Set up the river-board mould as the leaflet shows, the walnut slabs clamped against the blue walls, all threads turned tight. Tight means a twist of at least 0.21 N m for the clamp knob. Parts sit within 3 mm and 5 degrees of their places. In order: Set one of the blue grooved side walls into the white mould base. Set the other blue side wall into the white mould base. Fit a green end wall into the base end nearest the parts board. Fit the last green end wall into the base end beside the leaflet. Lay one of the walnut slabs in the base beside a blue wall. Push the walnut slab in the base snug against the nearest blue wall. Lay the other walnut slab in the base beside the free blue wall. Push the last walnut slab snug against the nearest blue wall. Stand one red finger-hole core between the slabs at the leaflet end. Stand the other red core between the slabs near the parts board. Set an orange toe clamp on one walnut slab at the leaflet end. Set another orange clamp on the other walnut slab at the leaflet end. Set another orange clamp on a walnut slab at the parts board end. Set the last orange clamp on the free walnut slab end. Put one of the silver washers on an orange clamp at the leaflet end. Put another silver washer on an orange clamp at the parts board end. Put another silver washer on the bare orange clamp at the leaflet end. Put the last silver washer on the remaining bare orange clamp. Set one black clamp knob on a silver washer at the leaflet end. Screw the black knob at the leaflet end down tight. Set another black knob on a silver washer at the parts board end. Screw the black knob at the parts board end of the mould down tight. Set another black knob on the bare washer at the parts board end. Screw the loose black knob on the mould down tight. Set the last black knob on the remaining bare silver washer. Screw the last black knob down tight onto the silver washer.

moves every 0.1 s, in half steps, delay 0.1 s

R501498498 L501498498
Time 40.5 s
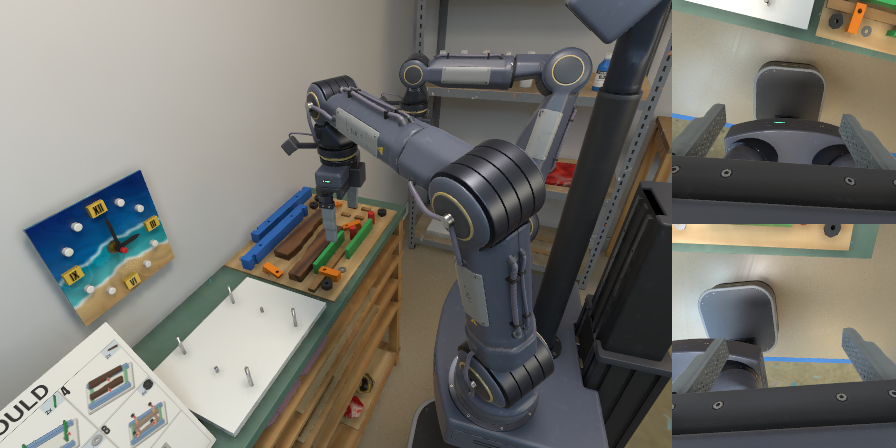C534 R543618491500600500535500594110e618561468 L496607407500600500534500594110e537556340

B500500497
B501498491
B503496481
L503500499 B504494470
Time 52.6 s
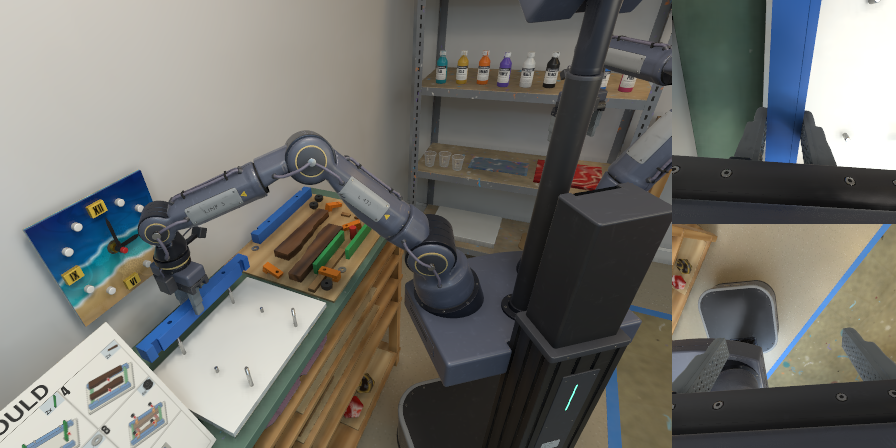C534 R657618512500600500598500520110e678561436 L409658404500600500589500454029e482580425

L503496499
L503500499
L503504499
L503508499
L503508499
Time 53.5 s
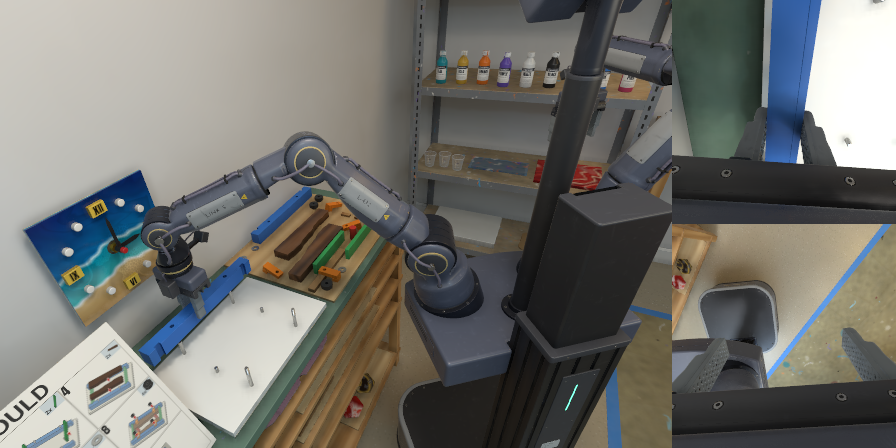C534 R657618512500600500598500520110e678561436 L409662404500600500589500454029e481580425

L502508501
L502508501
L504508500
L503508499
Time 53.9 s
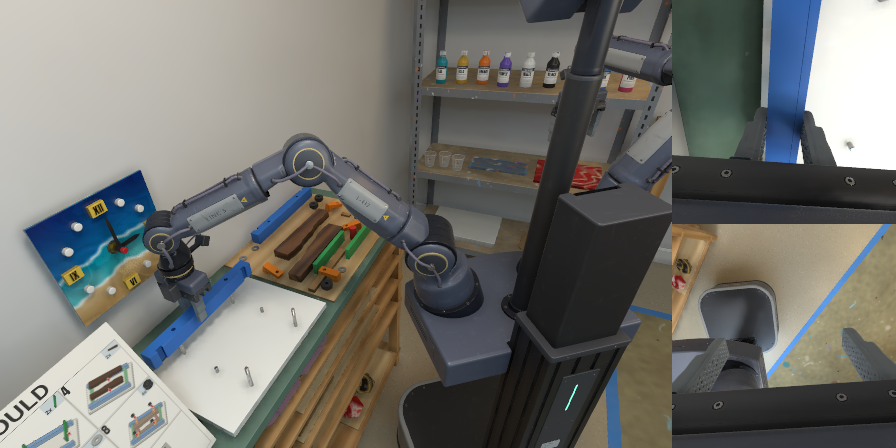C534 R658618512500600500598500520110e678561436 L409664404500600500589499454029e481581425

L503508499
L502508501
L503508499
L503508499
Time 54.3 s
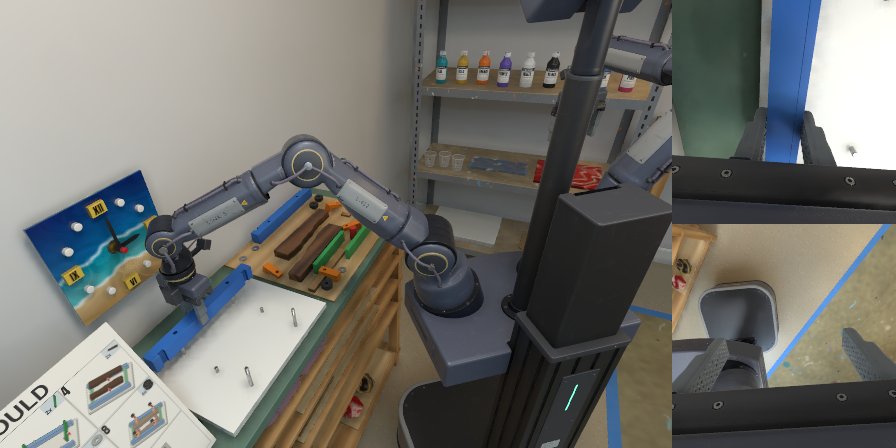C534 R657618512500600500598500520110e678561436 L409667404500600500589499454029e480582425

L503508499
L502508501
L502508501
L503508499
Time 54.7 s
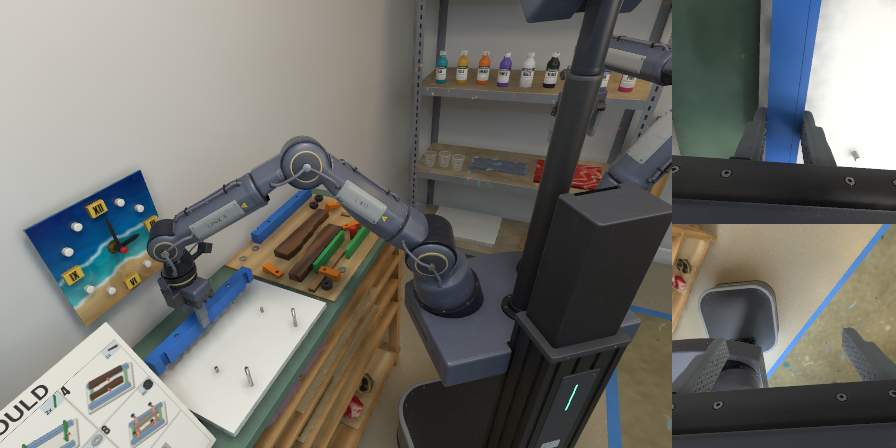C534 R657618512500600500598500520110e678561436 L409669404500600500589499454029e479582425

L503508499
L503508499
L502506501
L502506501
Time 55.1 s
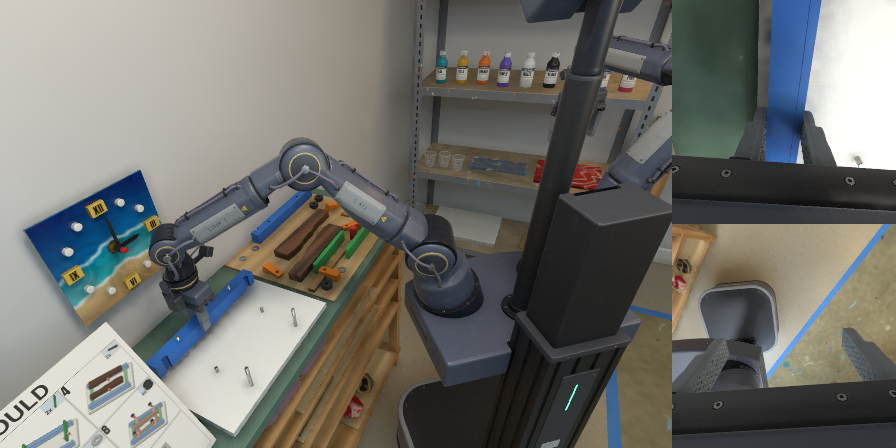C534 R657618512500600500598500520110e678561436 L409672404500600500589499454029e479583425

L502508501
L501508498
L501508498
L502506501
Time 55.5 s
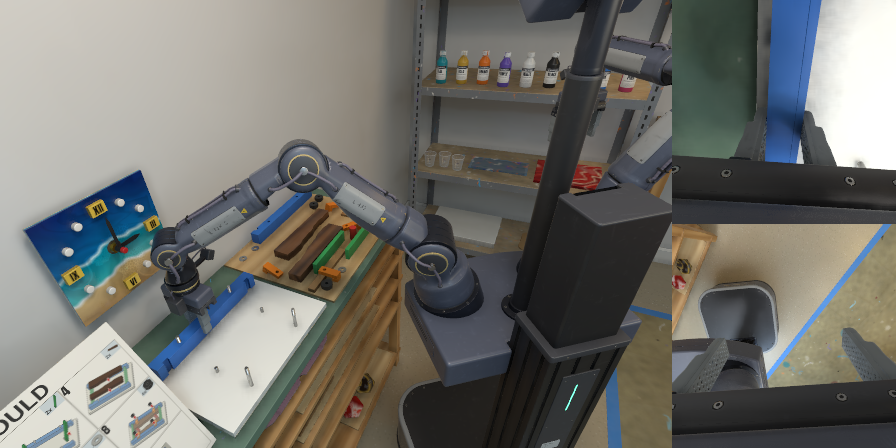C534 R658618512500600500598500520110e678561436 L409674404500600500589499454029e478584425

hold
L502500501
hold
hold
L502496501
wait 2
L501496498
L501498498500500500511
hold
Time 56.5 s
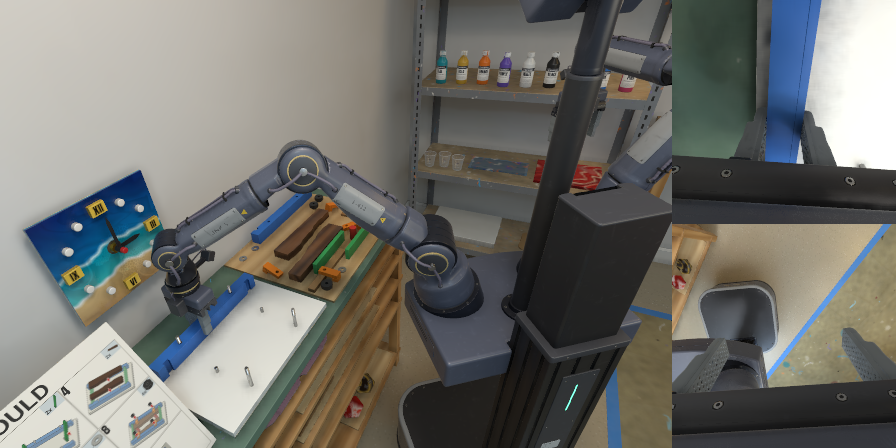C534 R658618512500600500598500520110e678561436 L409675404500600500589499454029e478584425

hold
hold
hold
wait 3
L502488501500500500507
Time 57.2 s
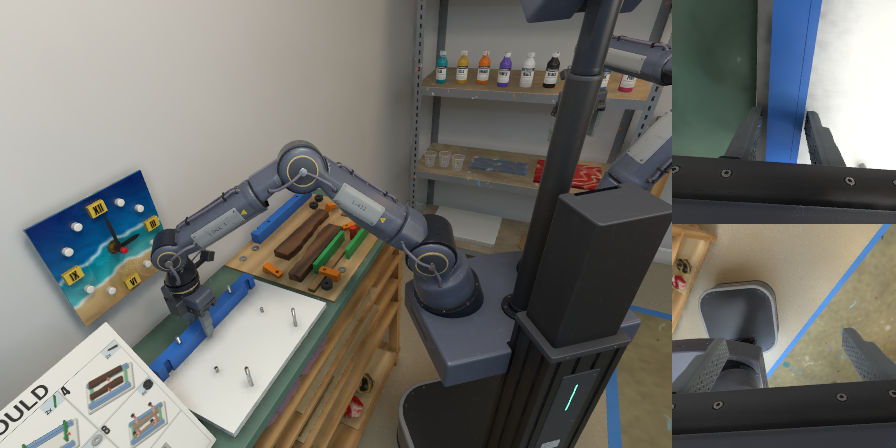C534 R658618512500600500598500520110e678561436 L409675404501600500589499454040e478584425

L503472504
L507446512502500501500
L514430527503500504500
L528440558502500505500
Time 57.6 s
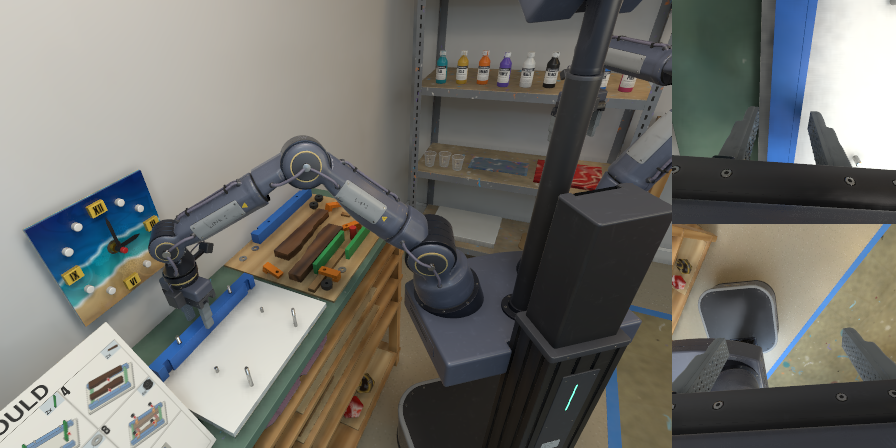C534 R657618512500600500598500520110e678561436 L410668406500600500589500454047e480582425

L540464583504500506500
L547484597506500507500
L547492597505500509500
L545496601505500509500
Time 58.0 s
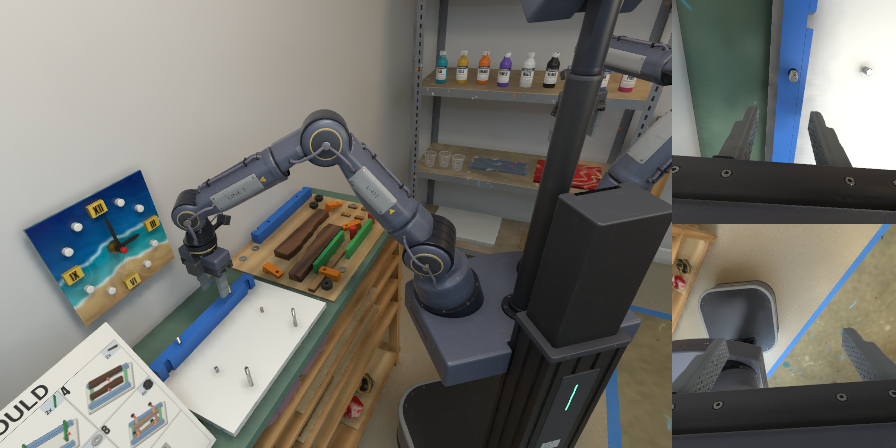C534 R658618512500600500598500520110e678561436 L418661423495600503589506454047e491572428

L541496604505500509500
L539498605506500507500
L537498604506500507500
L535498603505500509500
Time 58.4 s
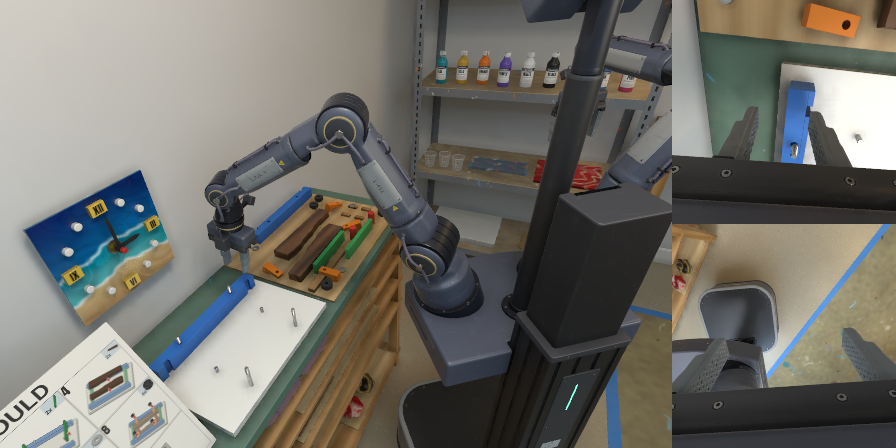C534 R658618512500600500598500520110e678561436 L426661445489599506588513455047e499565429

L532496606505500509500
L531496608505502509500
L527498606504502506500
L525498607506500507500
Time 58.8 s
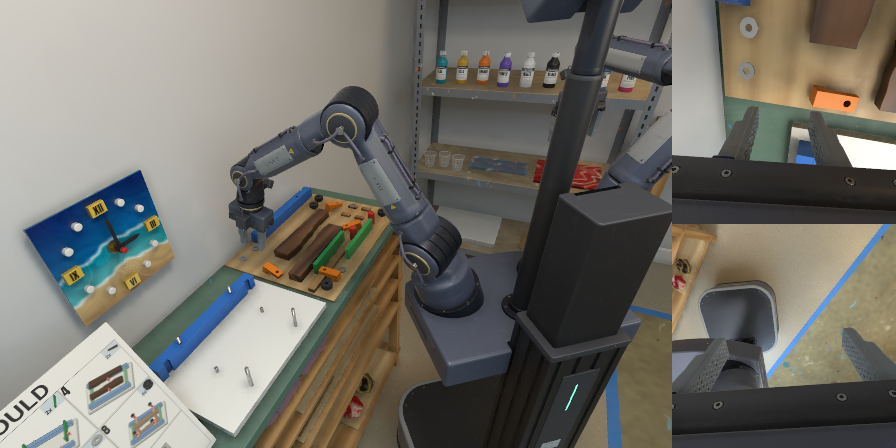C534 R658618512500600500598500520110e678561436 L432660468483598509587520454047e503564431

L523498606505500509500
L521496610505500509500
L519496609505500509500
L516498607506500507500
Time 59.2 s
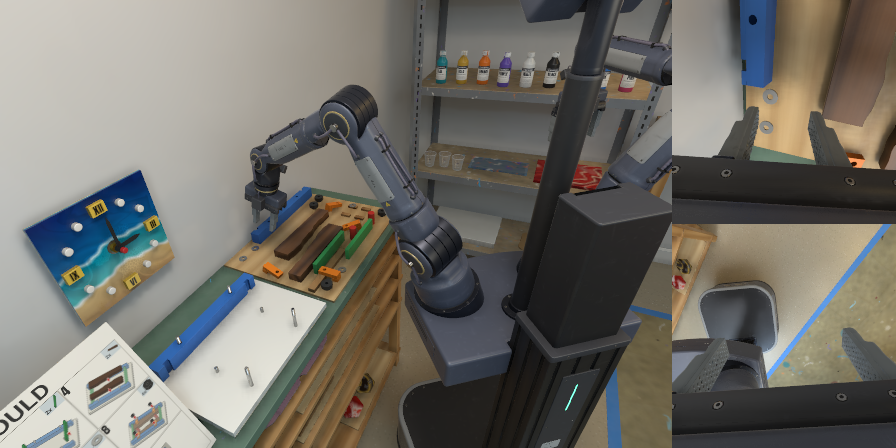C534 R658618512500600500598500520110e678561436 L436660490477597512586526455047e502565438

L515498609506500507500
L512498610505500509500
L510498604505500509500
L510508591504500506500
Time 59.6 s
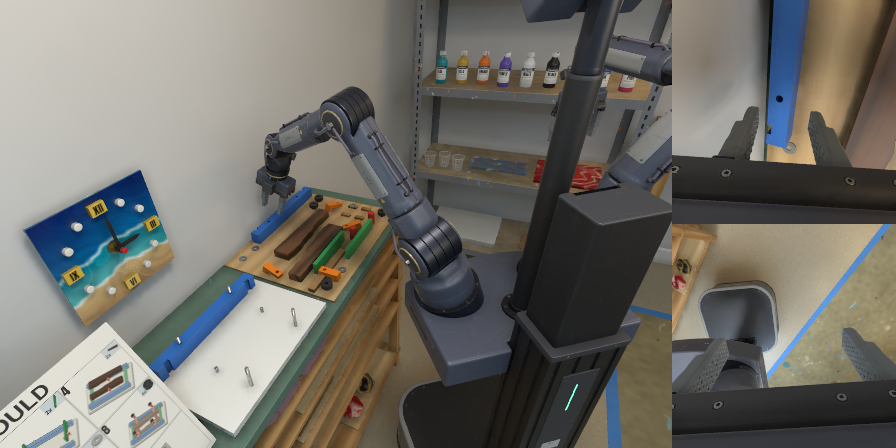C534 R658618512500600500598500520110e678561436 L439660514471595515584532456047e502569450

L508516568504500506500
L504522542
L501520516
L501512503
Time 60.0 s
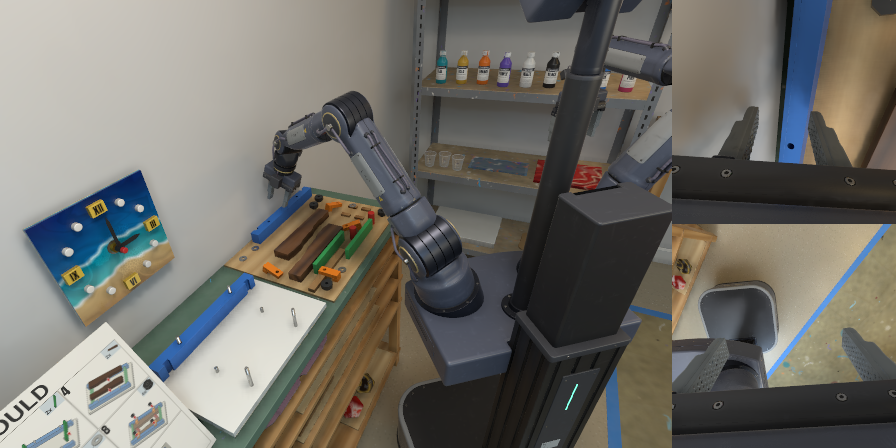C534 R658618512500600500598500520110e678561436 L440664527468594516583535457047e501574461

hold
hold
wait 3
L499498497
hold
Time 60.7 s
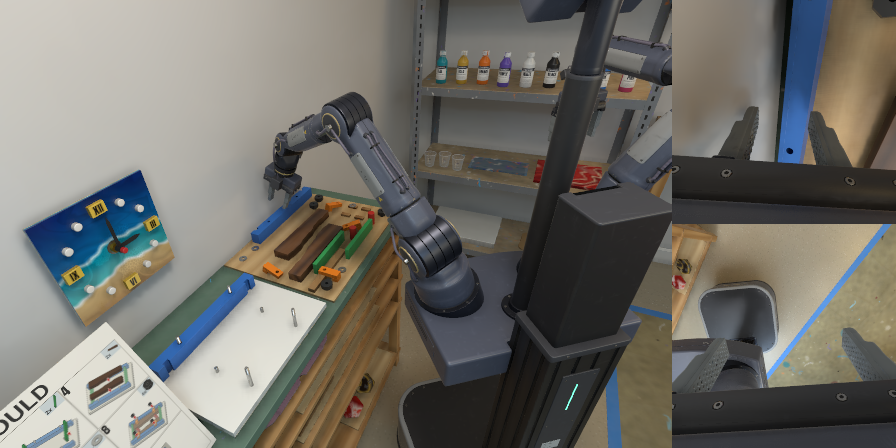C534 R658618512500600500598500520110e678561436 L440665527468593516583536457047e501575461

hold
hold
L499510497
L499524497
L501540498
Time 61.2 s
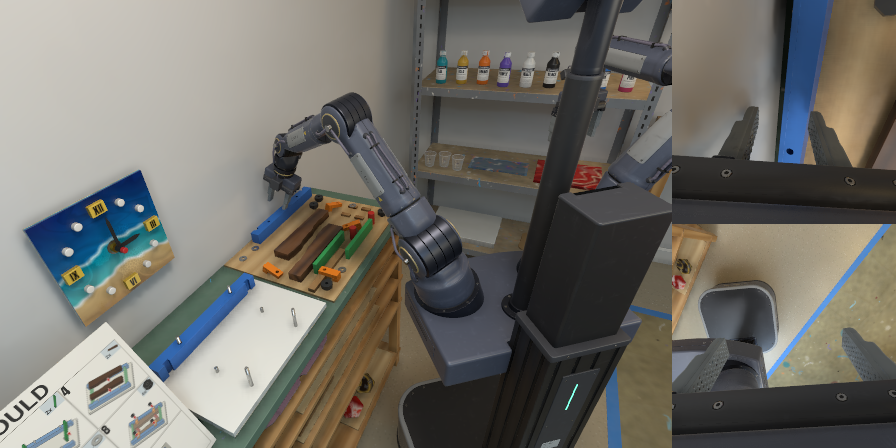C534 R658618512500600500598500520110e678561436 L440666527468593516583536457047e501575462

L501546498
L500546496
L499536497
L501524498e501510516
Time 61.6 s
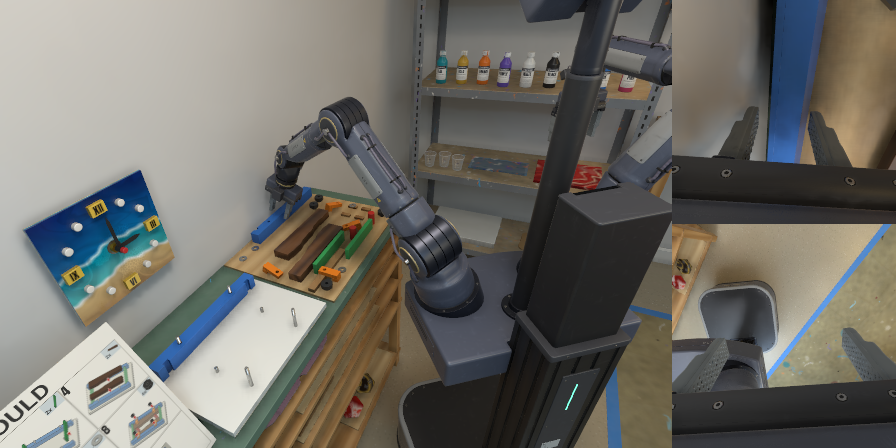C534 R658618512500600500598500520110e678561436 L440676526468593516583536457047e499578465

L503514499
L503504499
hold
hold
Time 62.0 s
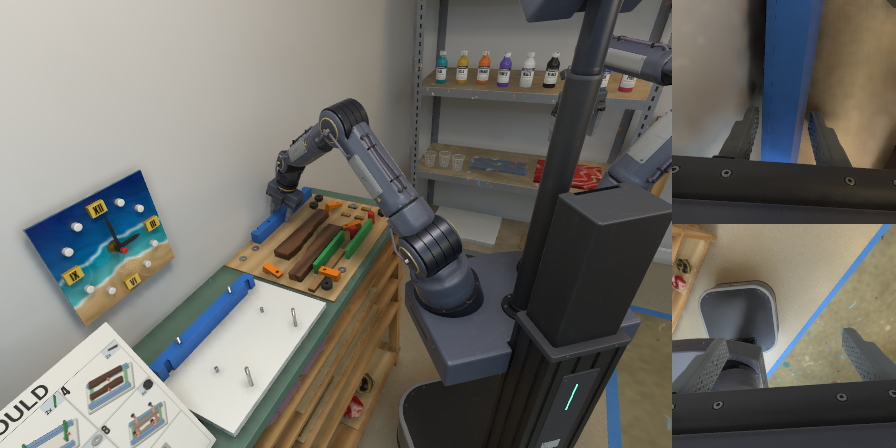C534 R658618512500600500598500520110e678561436 L440678527468593516583536457047e499579467

hold
L501498498500500500460
L501498498500500500460
L501498498500500500460
L501498498500500500461
hold
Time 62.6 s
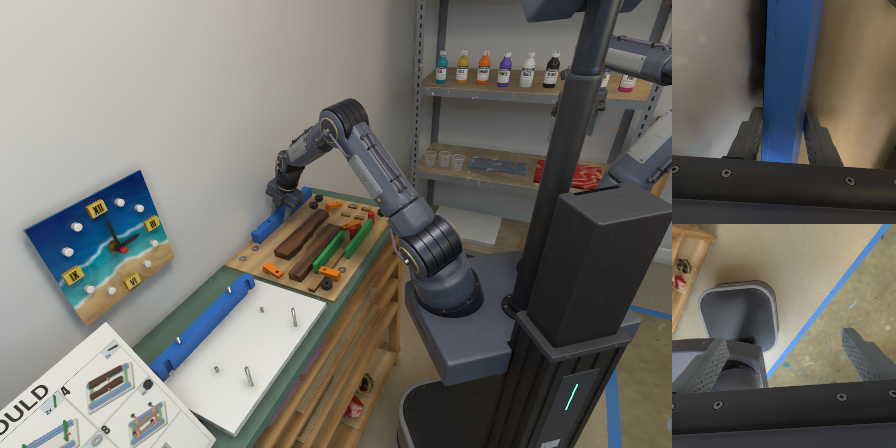C534 R658618512500600500598500520110e678561436 L440678526468593516583536457035e499579466

hold
hold
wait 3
L499498497
L499482497
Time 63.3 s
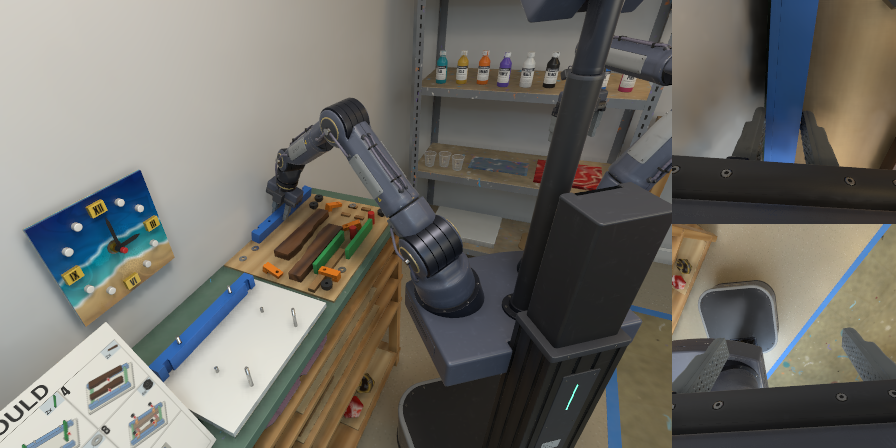C534 R658618512500600500598500520110e678561436 L440677526469593516583535457032e499579466

L498452486
L498428471501500498500
L499424437500500496500
L495446412498500495500
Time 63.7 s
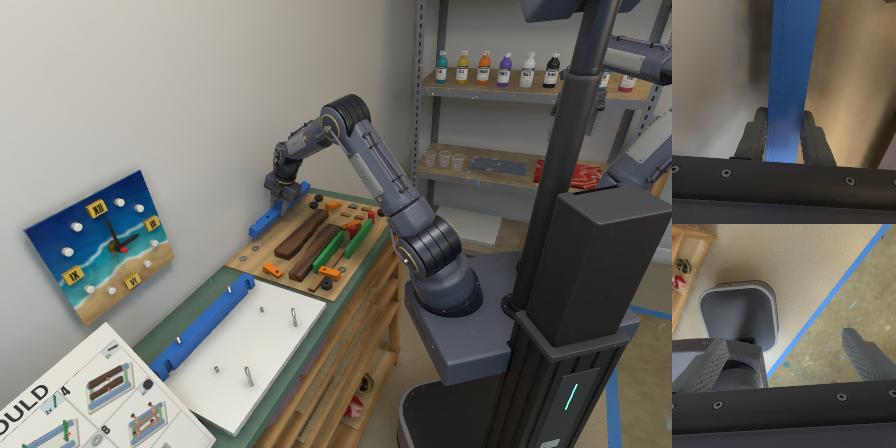C534 R658618512500600500598500520110e678561436 L439669524469594516583535457029e501575461

L492466395497500492500
L493478388497500492500
L495482389497500492500
L498482388494500493500
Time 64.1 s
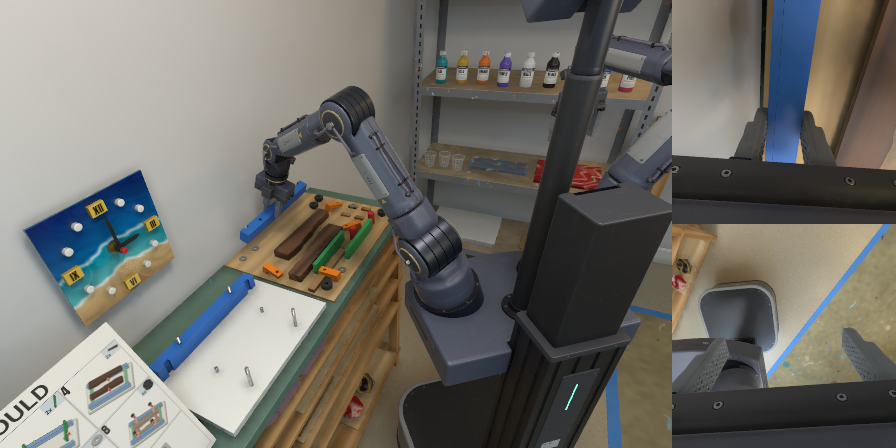C534 R658618512500600500598500520110e678561436 L438661504474595514585530456029e502567446

L499482386494500493500
L502482388497500492500
L503482386497498492500
L505482387496498494500
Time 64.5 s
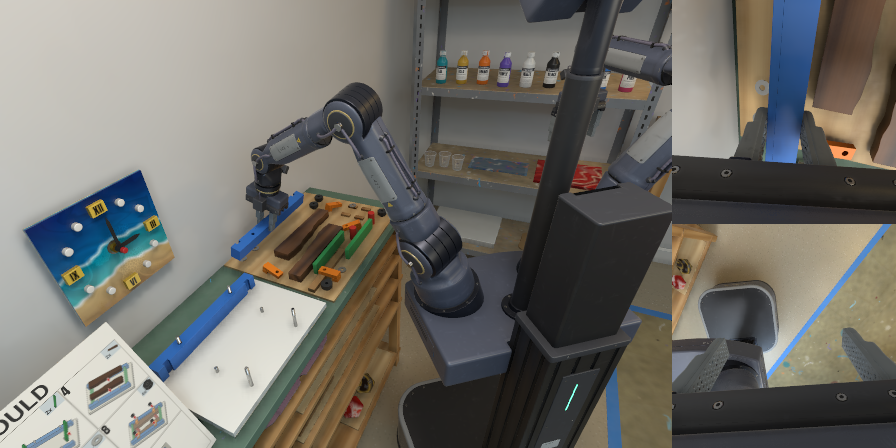C534 R658618512500600500598500520110e678561436 L438658481479597511586524455029e505563433

L505482387494500493500
L507482386495500491500
L510482390497500492500
L511484388496498494500
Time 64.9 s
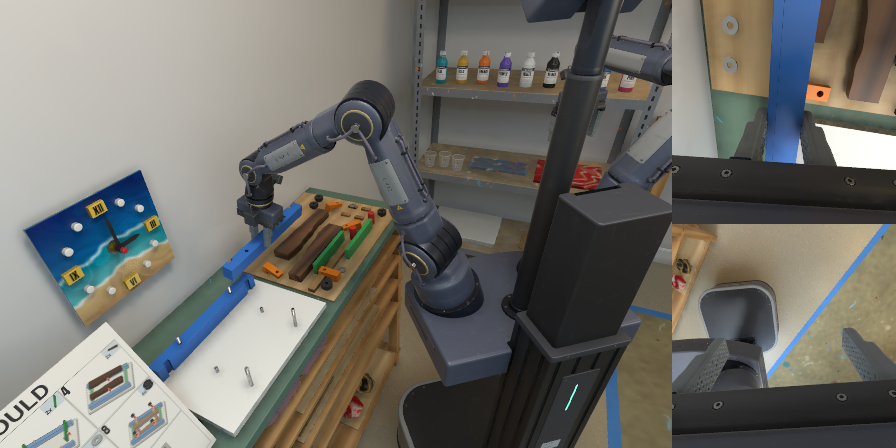C534 R658618512500600500598500520110e678561436 L439655458485598509587518454029e510560423

L513482389496498494500
L514482387496500494500
L516482388497500492500
L516484388494500493500
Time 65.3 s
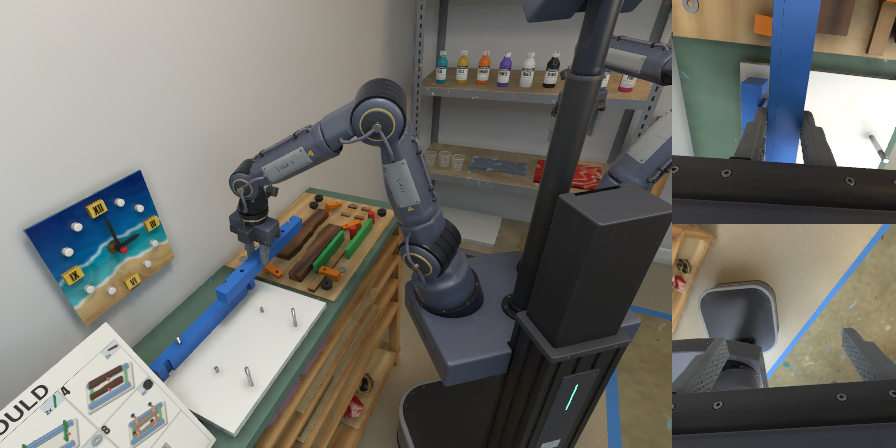C534 R658618512500600500598500520110e678561436 L442652435489599506588513454029e516558417

L517484389496500494500
L520484388496500494500
L522482389496498494500
L520484392496498494500
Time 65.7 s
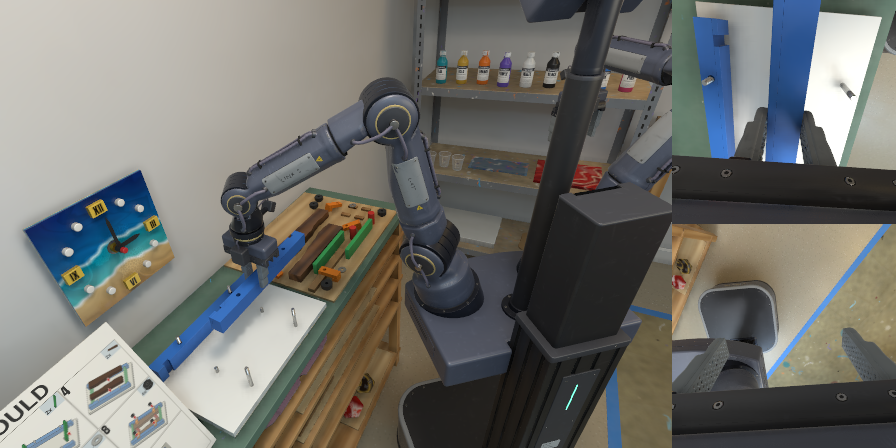C534 R658618512500600500598500520110e678561436 L446649411494600504588507454029e519557415

L523492391496500494500
L519502399496500494500
L517524422496500494500
L511544450
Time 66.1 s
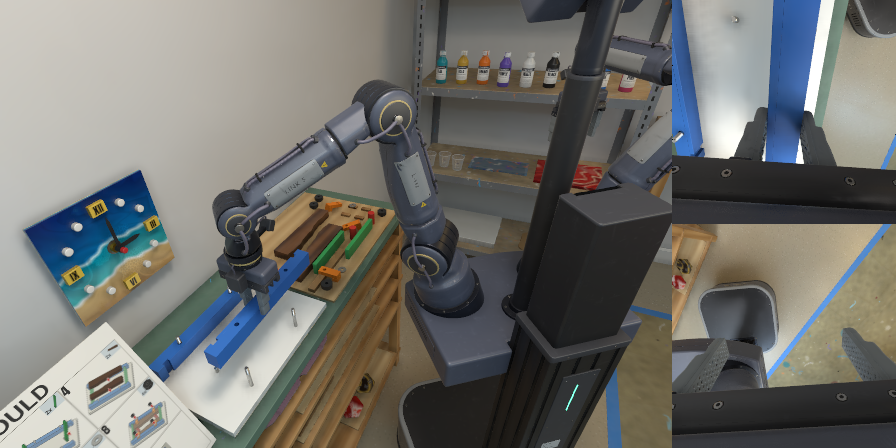C534 R658618512500600500598500520110e678561436 L450648389499600501589502454029e516558418

L507544477
L502528490
L501512498
L502502501
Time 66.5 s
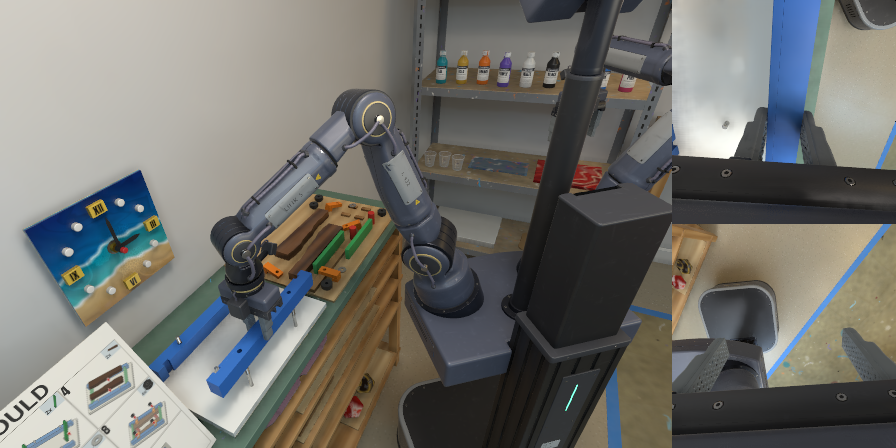C534 R658618512500600500598500520110e678561436 L451656382500600500589500454029e508561421

hold
hold
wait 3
L501498503
hold
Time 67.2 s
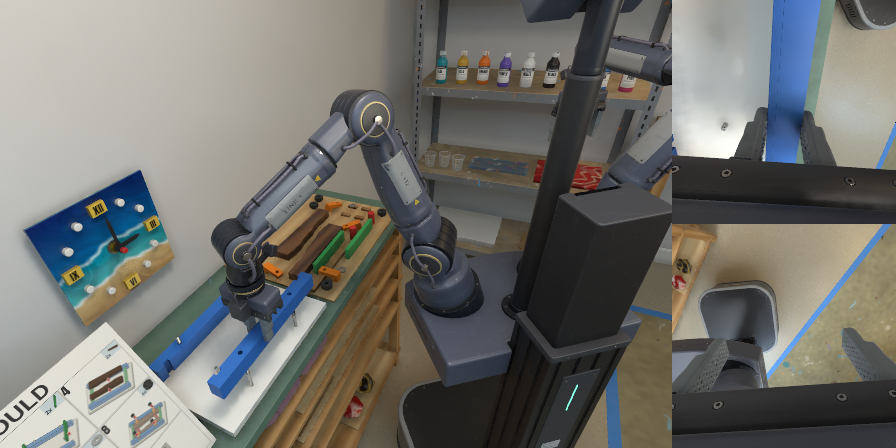C534 R658618512500600500598500520110e678561436 L451657382500600500589500454029e508561421

hold
hold
L503498499
L503502499
L504508500
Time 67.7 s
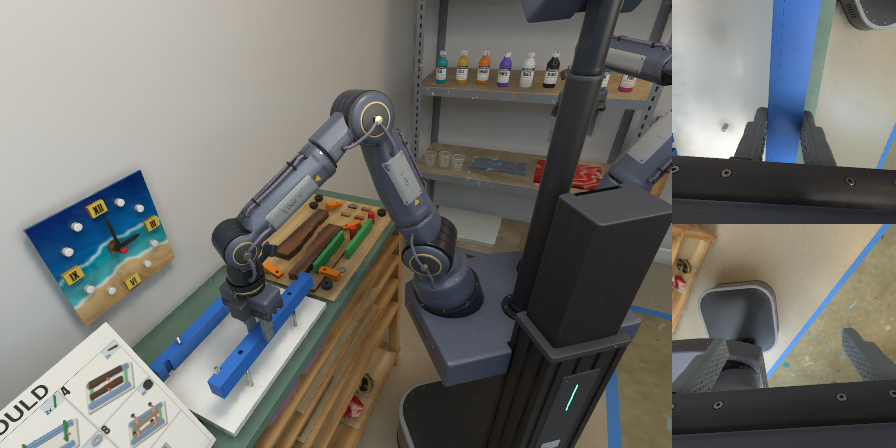C534 R658618512500600500598500520110e678561436 L451657383500600500589500454029e508561421

L504510500
L503510499
L501508498
L502508501
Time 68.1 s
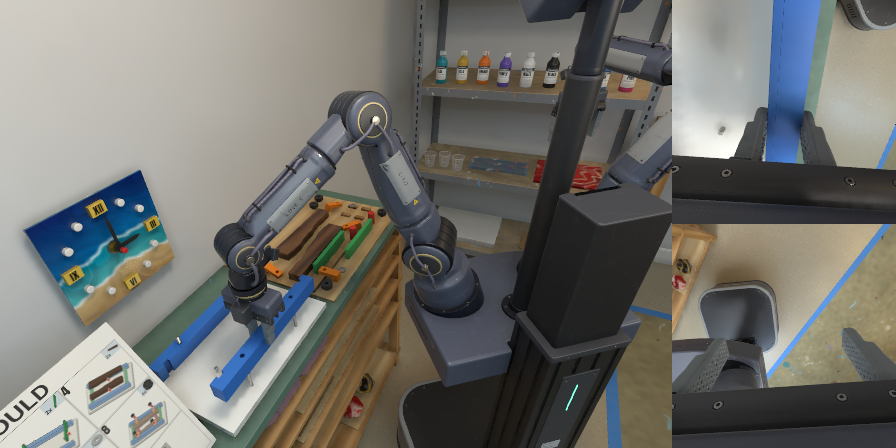C534 R658618512500600500598500520110e678561436 L452659383500600500589500454029e507561421

L502508501
L502510501
L501510498
L501508498
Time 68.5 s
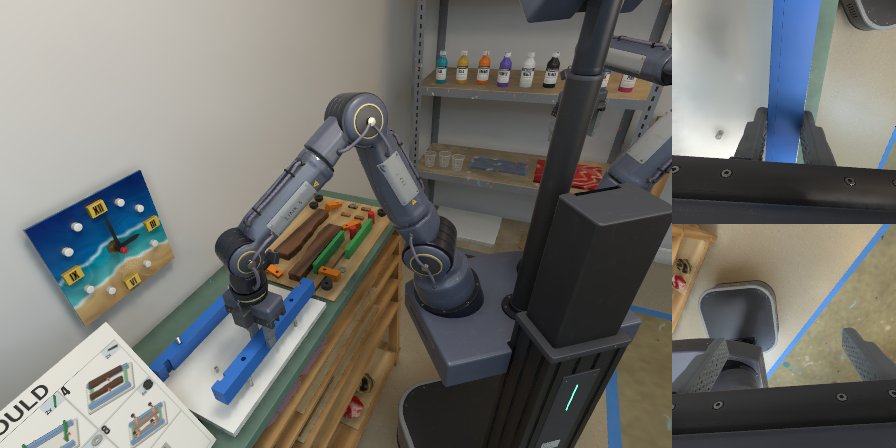C534 R658618512500600500598500520110e678561436 L452662383500600500589500454029e505562422

L502508501
L502510501
L502510501
L500508500
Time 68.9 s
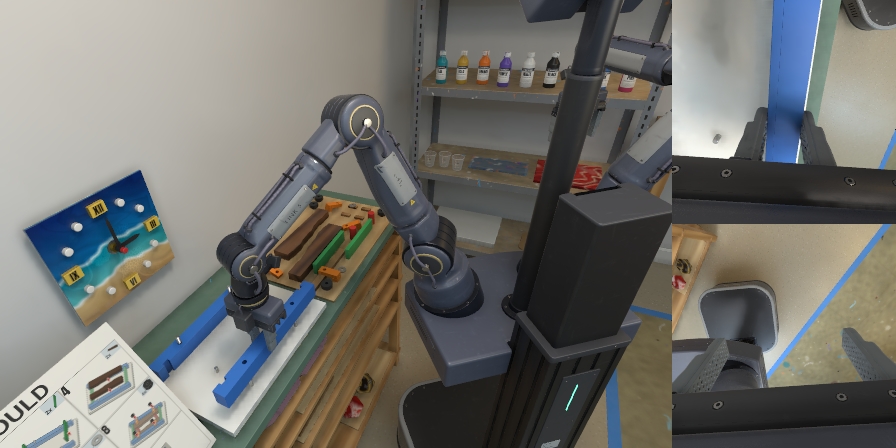C534 R658618512500600500598500520110e678561436 L452665383500600500589500454029e504563423

L502508501
L503508499
L503510499
L500510500
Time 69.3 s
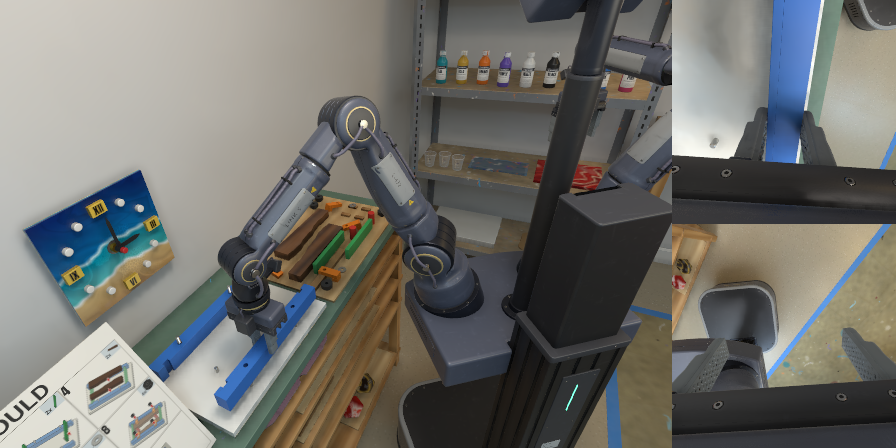C534 R658618512500600500598500520110e678561436 L452667383500600500589500454029e502564423

L500508500
L503508499500498500500
L503508499
L503508499
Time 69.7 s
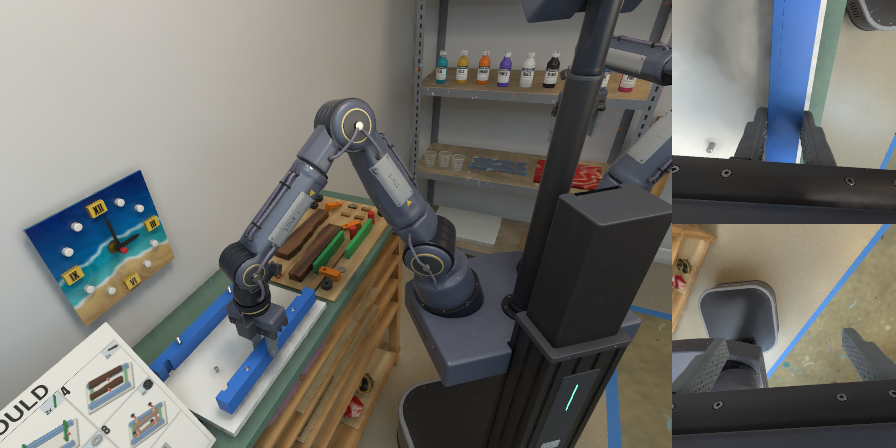C534 R658618512500600500598500520110e678561436 L452670383500600500589500455029e500565423

L502508501
L502510501
L502510501
L503508499
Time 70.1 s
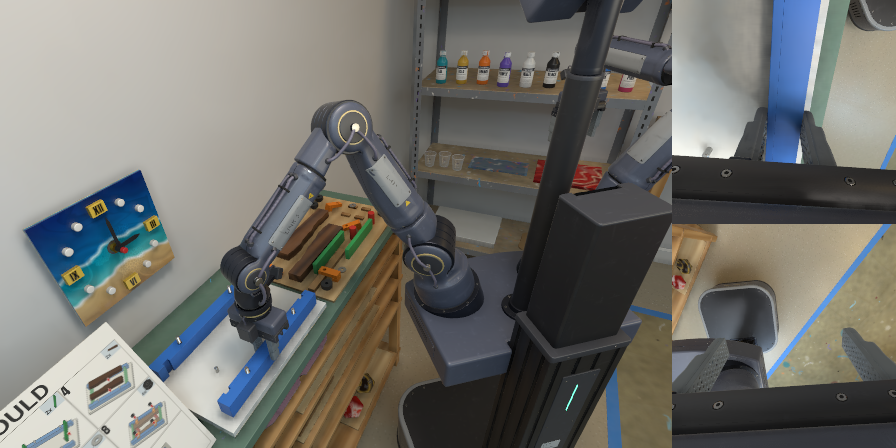C534 R658618512500600500598500520110e678561436 L452672383500600500589500455029e499566424

L503508499
L503506499
hold
L503500499
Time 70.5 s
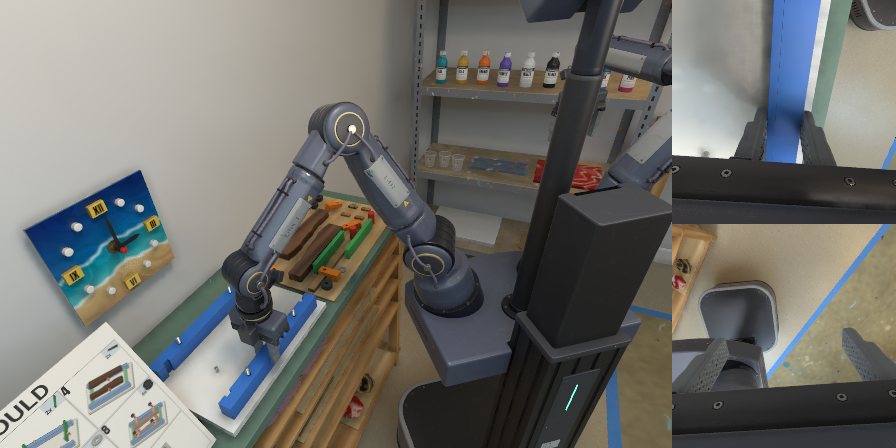C534 R658618512500600500598500520110e678561436 L452674383500600500589500454029e497567424

hold
hold
L501498498
hold
hold
L502498501
hold
hold
L501496498
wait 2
L502498501
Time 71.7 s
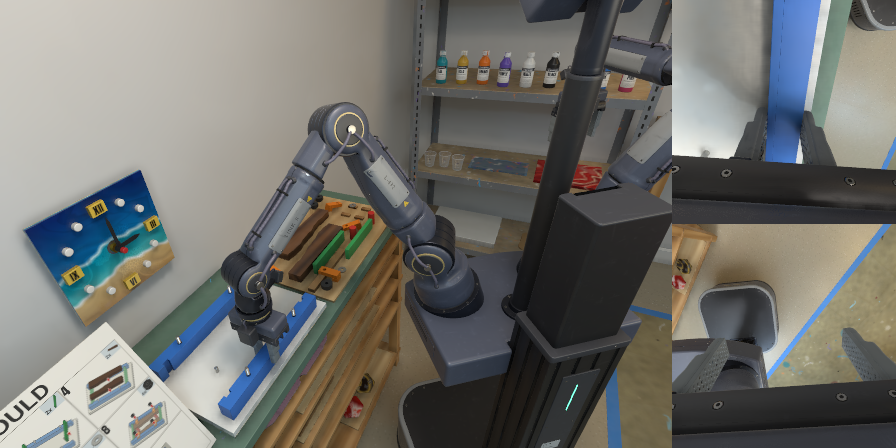C534 R658618512500600500598500520110e678561436 L452674382500600500589500455029e497567424

L502498501500500500511
L502500501
hold
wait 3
L502488501
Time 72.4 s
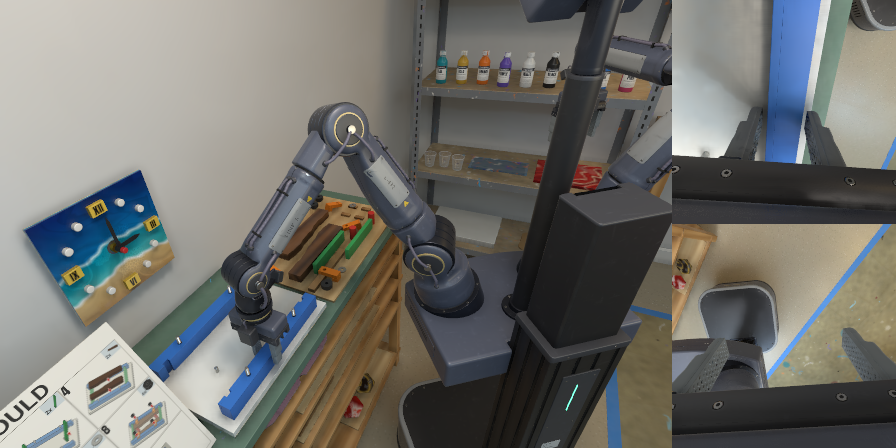C534 R658618512500600500598500520110e678561436 L452674383500600500589500455040e497567424

L505474504
L512454521
L521444541
L535454565
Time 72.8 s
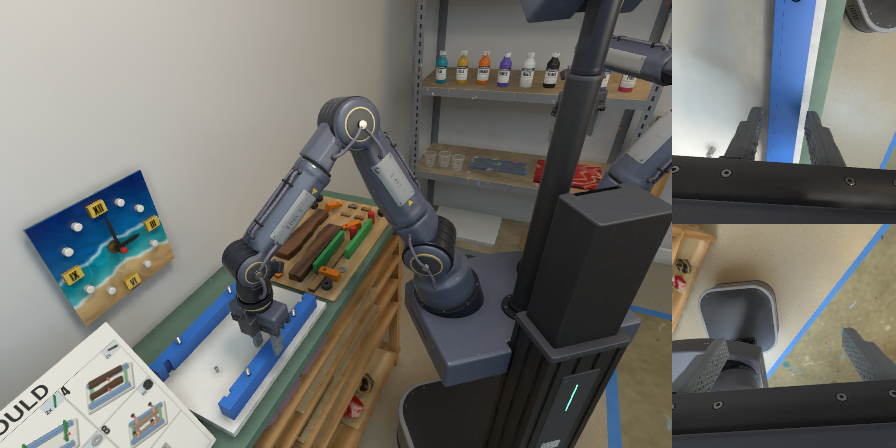C534 R658618512500600500598500520110e678561436 L453668386500600500589500454040e502564423

L545476583
L550490595
L550494595
L550496595
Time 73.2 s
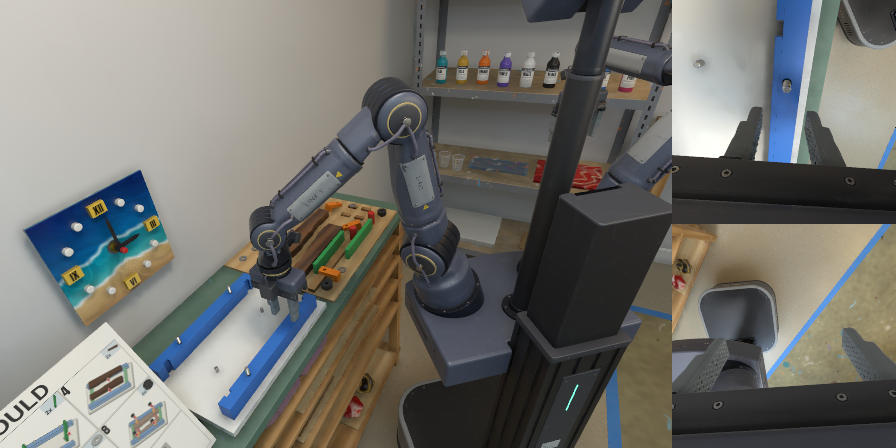C534 R658618512500600500598500520110e678561436 L462663403500600500589500454040e521556414

L548498594
L549498596
L548498594
L548496594
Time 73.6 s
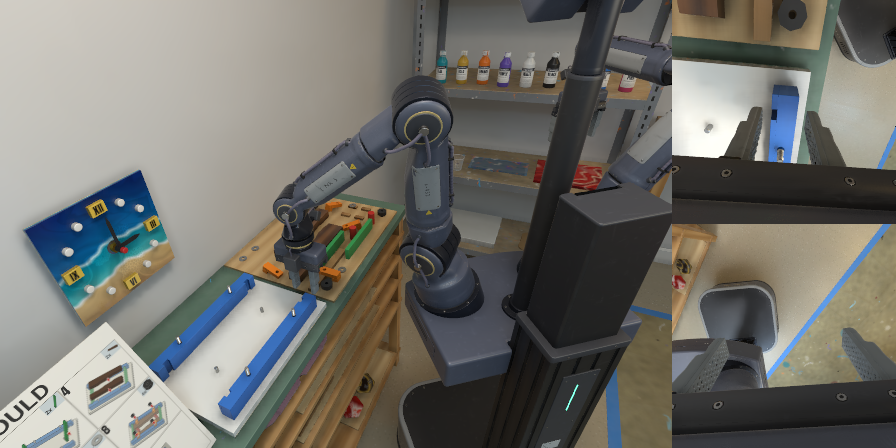C534 R658618512500600500598500520110e678561436 L472662423500600500589500454040e531556407

L548496594
L551498597
L548498594
L549498596
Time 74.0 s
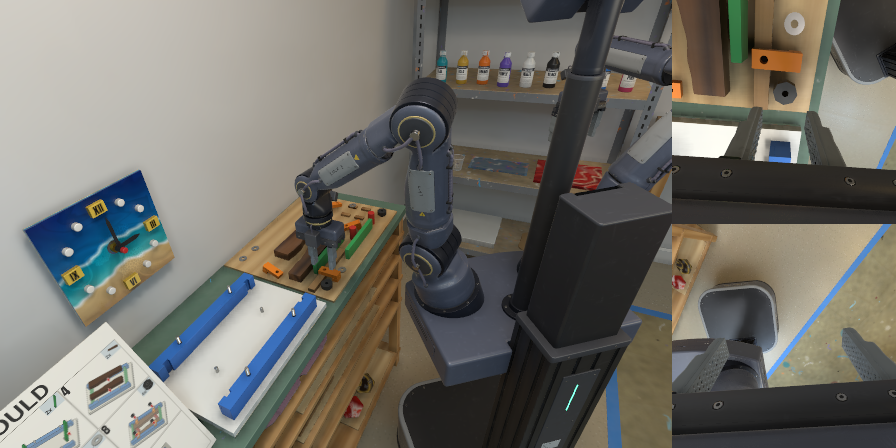C534 R658618512500600500598500520110e678561436 L482662443500600499589500454040e532556405

L549498596
L549498596
L549496596
L548498596
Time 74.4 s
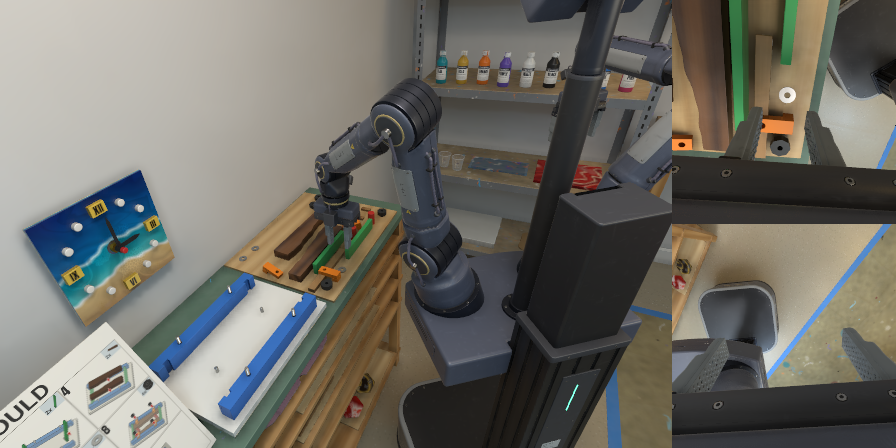C534 R658618512500600500598500520110e678561436 L493661463500600499589500454040e525556408

L546502590501502498500
L539516576
L531528557
L518530533
